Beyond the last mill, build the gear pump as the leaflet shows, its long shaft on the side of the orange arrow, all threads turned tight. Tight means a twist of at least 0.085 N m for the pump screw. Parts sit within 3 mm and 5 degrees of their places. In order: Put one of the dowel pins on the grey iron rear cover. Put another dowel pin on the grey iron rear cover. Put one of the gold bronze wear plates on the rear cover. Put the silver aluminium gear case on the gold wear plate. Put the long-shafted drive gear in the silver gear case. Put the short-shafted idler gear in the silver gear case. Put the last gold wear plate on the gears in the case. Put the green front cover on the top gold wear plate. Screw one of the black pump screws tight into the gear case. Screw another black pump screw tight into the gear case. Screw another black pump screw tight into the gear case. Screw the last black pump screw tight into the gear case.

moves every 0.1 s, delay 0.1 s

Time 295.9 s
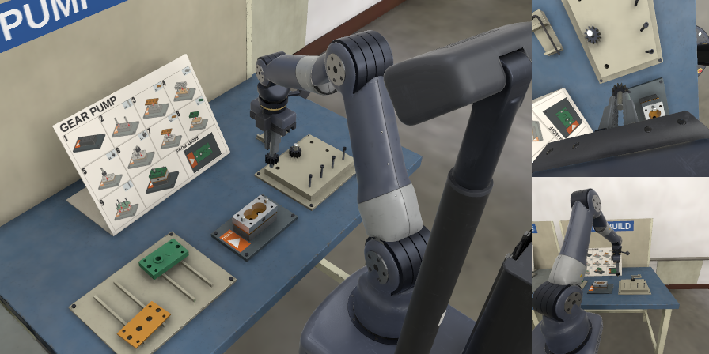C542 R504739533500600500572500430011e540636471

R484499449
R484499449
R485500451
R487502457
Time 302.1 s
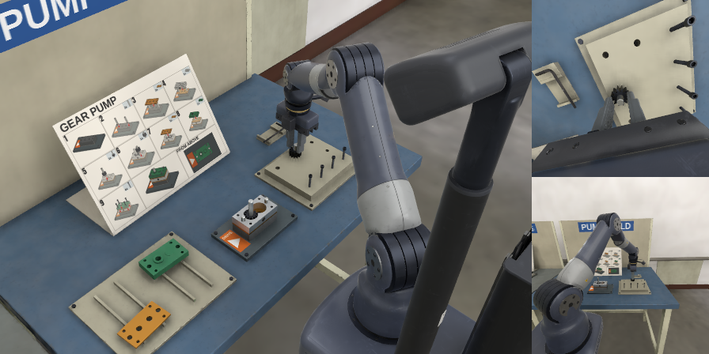C542 R522760563500600500572500430026e543655496

hold
R501499499
hold
hold
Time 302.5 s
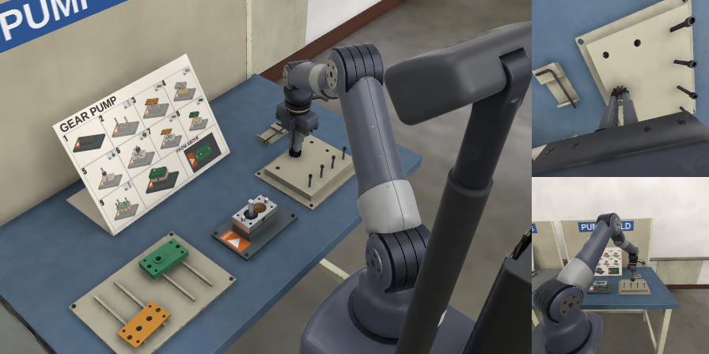C542 R522760563500600500572500430011e543655496

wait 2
R500492499
R500484499
R501477499
R500474499500501500500
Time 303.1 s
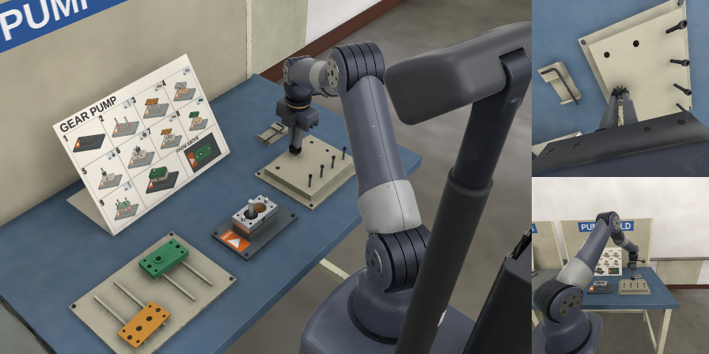C542 R522755563500600500572500430011e544654495

R499466495500502500500
R496462487500503500500
R490471473500504500500
R484486460500505500500
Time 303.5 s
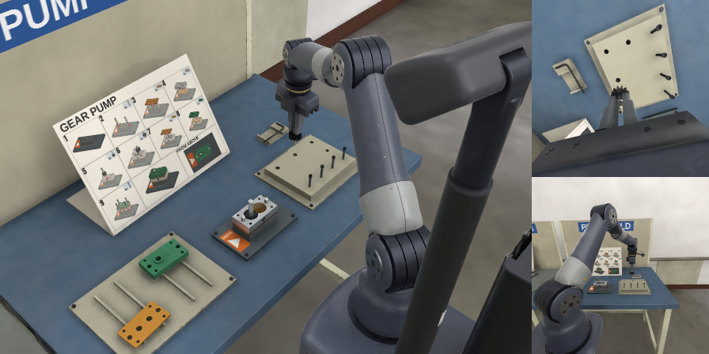C542 R520741557500600500568500427011e545645486

R481495453500505500500
R481498452499505500500
R482499452499505500500
R482499452500505500500
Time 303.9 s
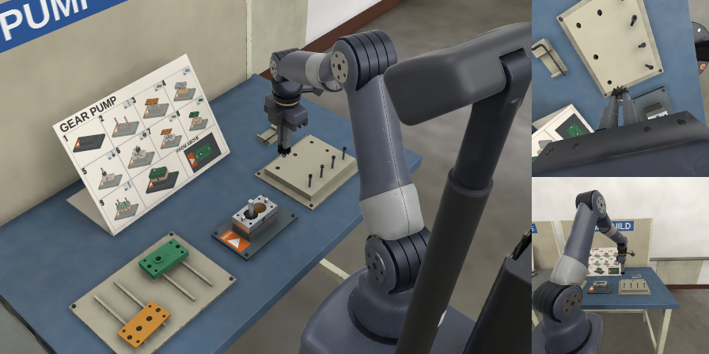C542 R511740537500600500563500422011e543637473

R481499452500505500500
R481499452500505500500
R482499452499505500500
R482500454499505501500
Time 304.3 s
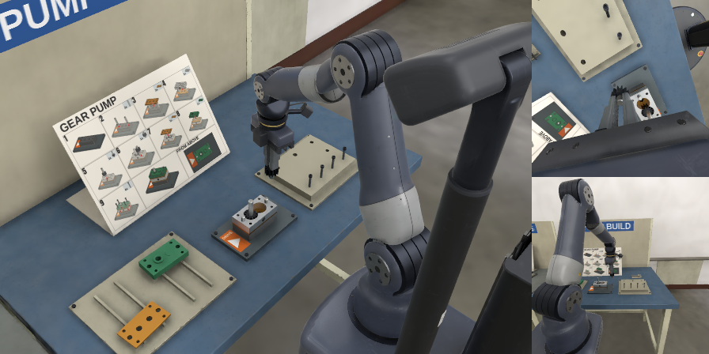C542 R504740519500600500557500418011e542632464

R485505461500504501500
R489511470500504500500
R493515482
R497516492499502500500
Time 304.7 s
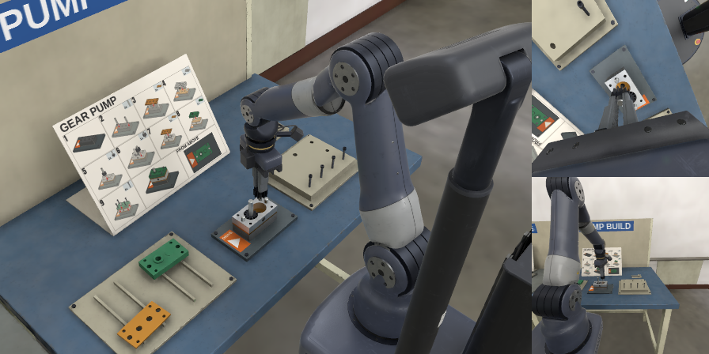C542 R498743503500600500552500414011e540629456

R500510498
hold
hold
hold
R501505500
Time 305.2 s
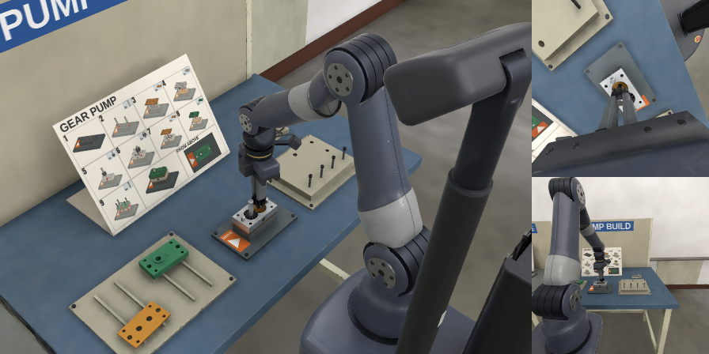C542 R497747503500600500551500414011e538631457

R501512500
R501514500
R500511500
R500509500
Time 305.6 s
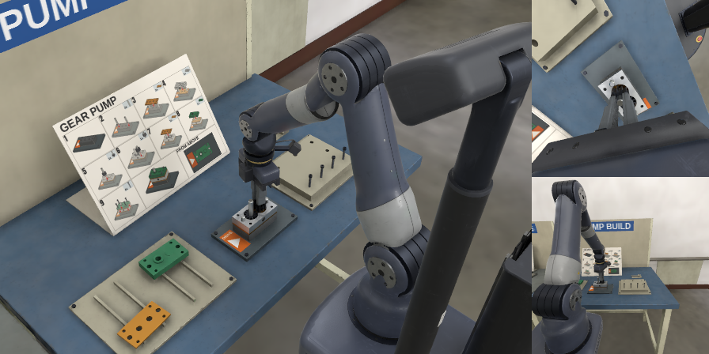C542 R497752503500600499551500414011e536632460

R501509500
R501510499
R501509499
hold
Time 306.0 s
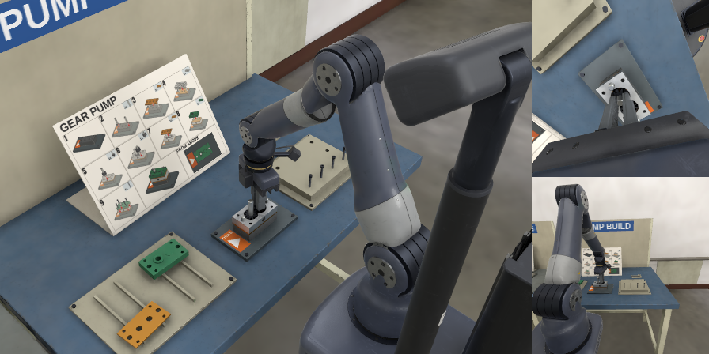C542 R497756503500600500551500414011e534634462

hold
hold
R500501499500500500511
hold
R501500500
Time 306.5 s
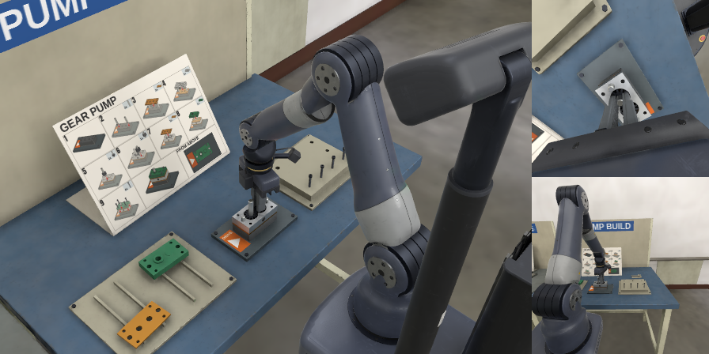C542 R497757503500600500551500414019e534634462

hold
R501494500
R500486500
R500476500
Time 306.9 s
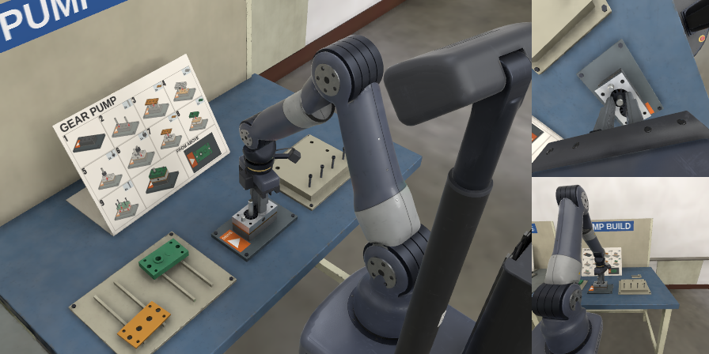C542 R497755503500600500551500414022e535633461

R500468499
R494470491500498500500
R483478477500496500500
R474487465500495500540
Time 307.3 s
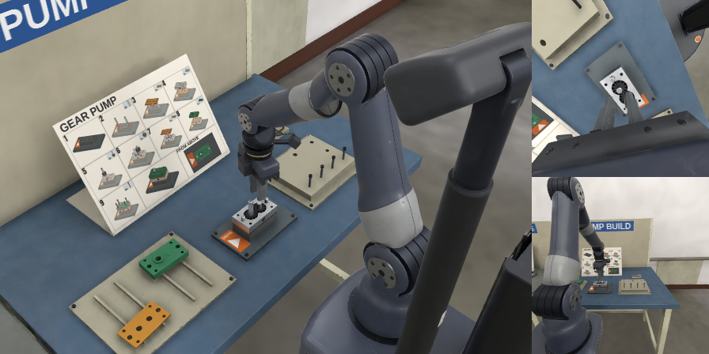C542 R496744501500600500552500414022e539630455

R470495460500494500540
R468499458500494500540
R468500458499494500540
R468499458499494501500
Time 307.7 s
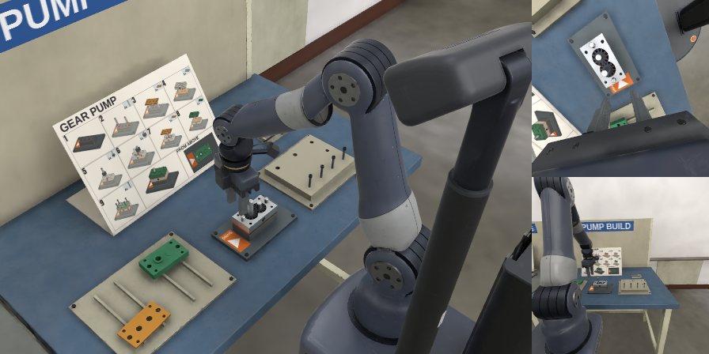C542 R484741485500600500559500419042e536628448

R467500457499494501500
R468500458500495500500
R468500458500495500500
R468500457499494501500
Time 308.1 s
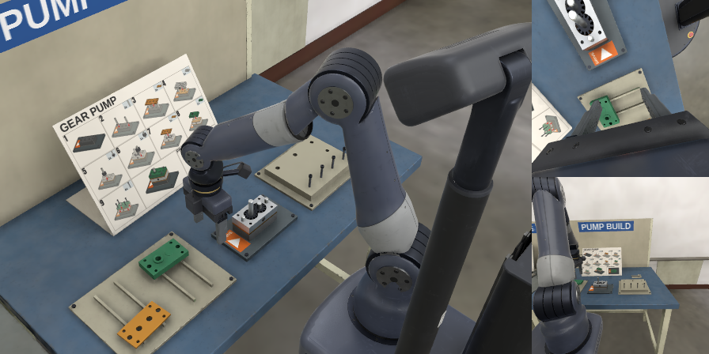C542 R469741467500600500565500424073e530630442

R468500458499494501500
R468500458500494500500
R468500458500494500500
R469500458499495501500
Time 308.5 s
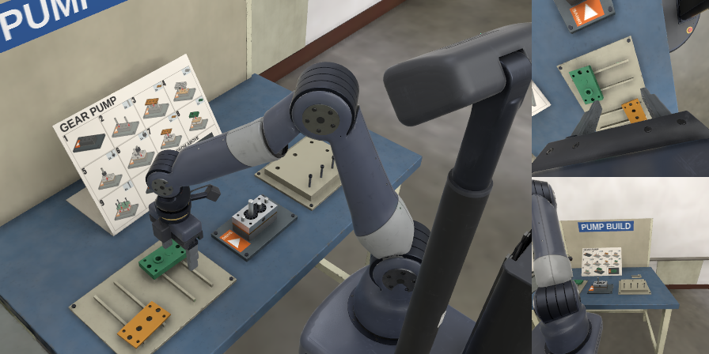C542 R453741446500600501573500431073e519634434

R469500459499495501500
R473506464499495500500
R480516473499495500500
R488525484500496501500
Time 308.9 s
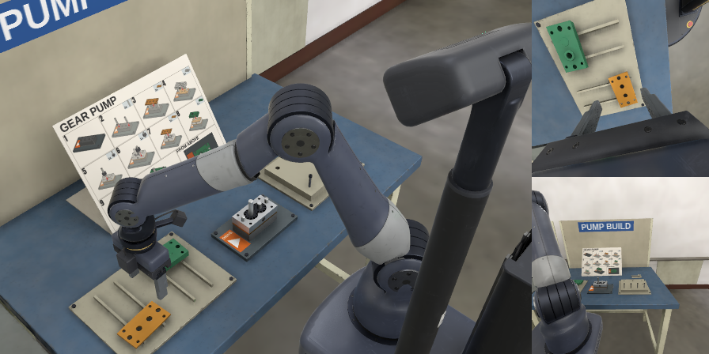C542 R441742431500600500577500436073e512638429

R495531493500497501500
R500530498
R501524500499499501500
R501515501500499501500
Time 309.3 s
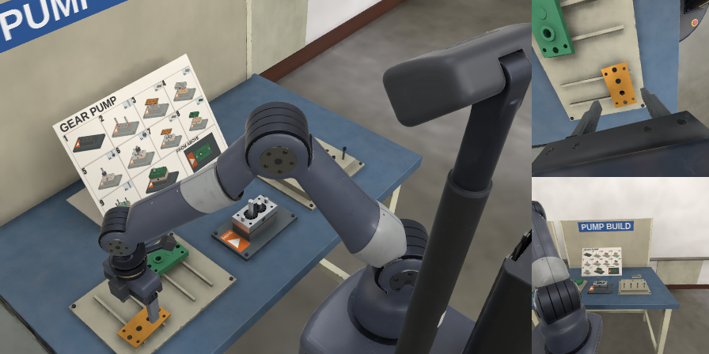C542 R438756426500600500580500440073e503645427

R501506501
R502501500
hold
hold
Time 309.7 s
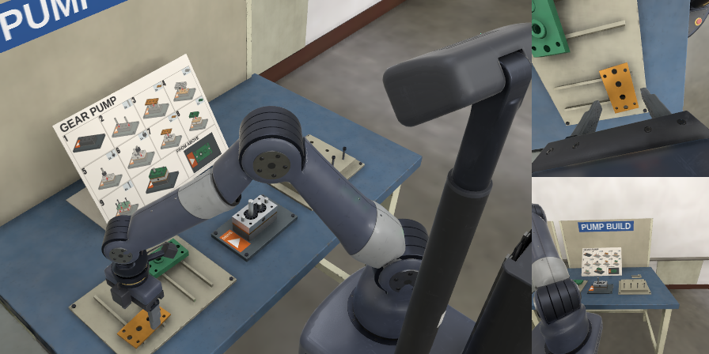C542 R438759426500600500581500441073e502646427

hold
hold
R501499501
hold
R501499501
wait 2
R501505500
R501512500
R502517501
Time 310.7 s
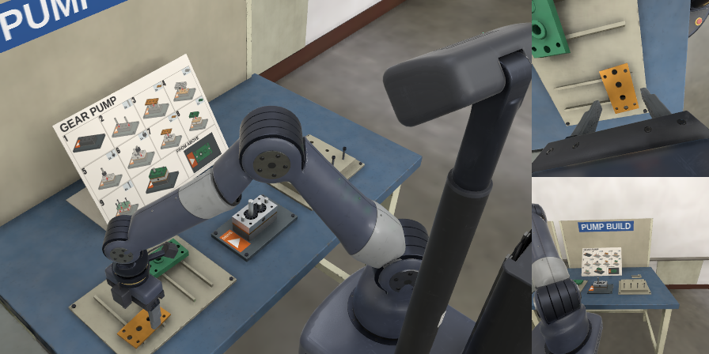C542 R438760426499600500580501441073e502646427

R502517501
R502513501
R501507500
R501502500
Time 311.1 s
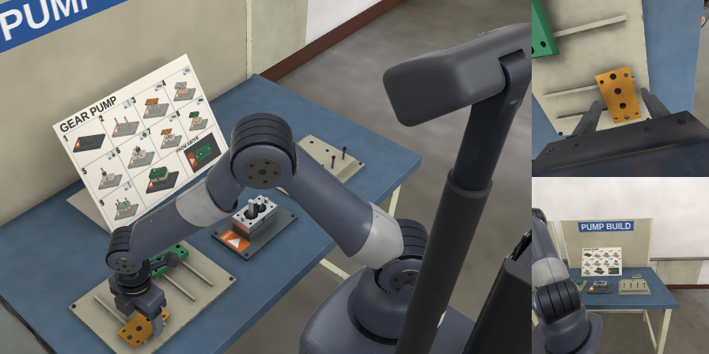C542 R438767427500600500580500441073e499650427

R501500500
hold
R501499500500500500460
R501499500500500500460
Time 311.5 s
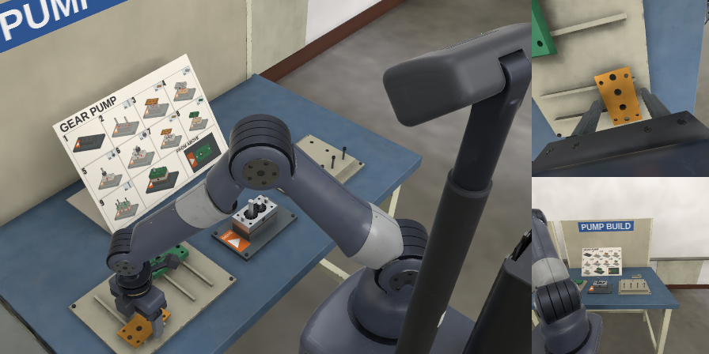C542 R438768426499600500580500441073e498650427

R501500500500500500460
R501500500500500500460
R501500501499500500490
R501500501499500500490
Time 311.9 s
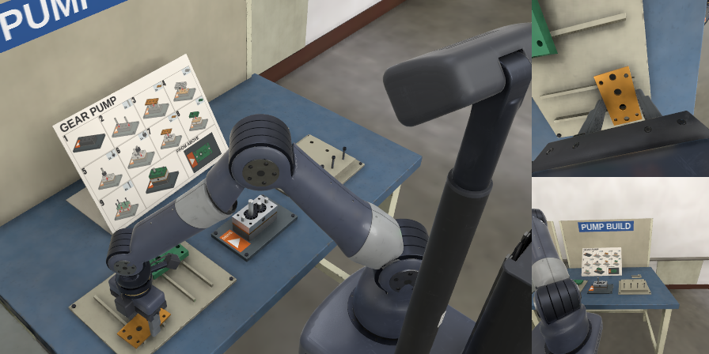C542 R438768426500600500580500441056e498650427

R501500500500500500490
hold
hold
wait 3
R501492501
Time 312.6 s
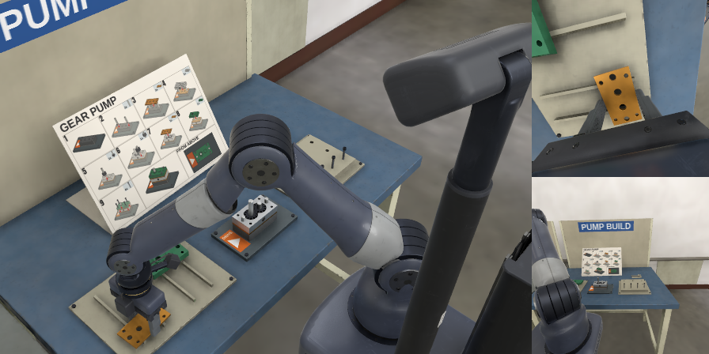C542 R438768426499600500580500441056e498650427

R501482501
R500468500
R501457500
R502450502500501500500
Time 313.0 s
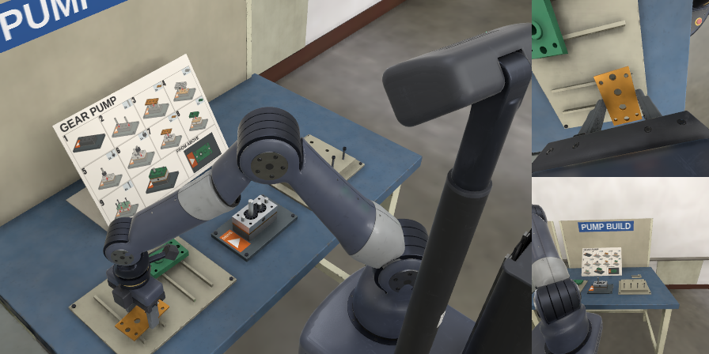C542 R438758426500600500580500441056e502647427

R506451507
R516465520500501500500
R526481533500501500500
R532492541
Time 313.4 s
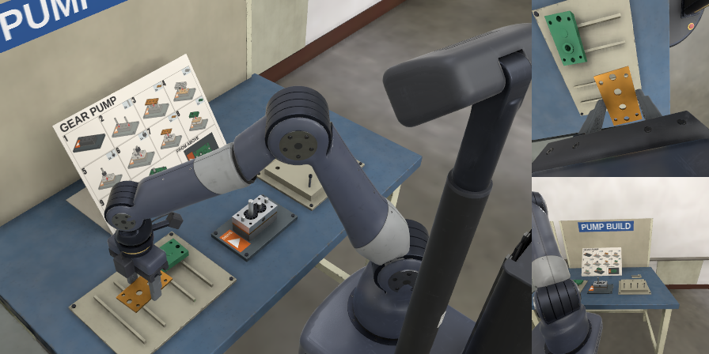C542 R444741434500600500580500439056e515636431

R533496543500501500500
R533499542500502500500
R533499542
R533499542501501499500
